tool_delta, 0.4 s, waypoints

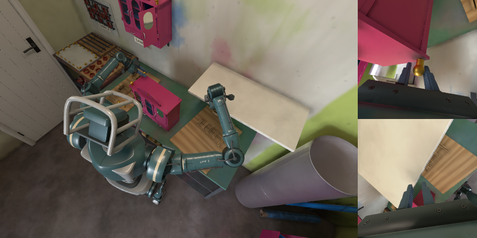R 216 768 573, 15 91 39, 12 37 -92, 22. L -223 906 928, 76 64 -6, 9 0 100, 31. Base. Camera 1234, 3 86 51, 100 -3 0

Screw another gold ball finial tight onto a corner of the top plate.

R501501500 L512506486500500500499 B500500500
